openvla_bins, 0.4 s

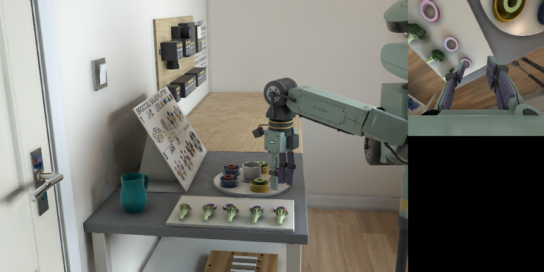R 209 122 1279, 4 96 27, 66 -22 72, 46. Base. Camera 545, -3 -96 -26

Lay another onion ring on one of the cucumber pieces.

126 158 113 129 160 136 97 128 128 128
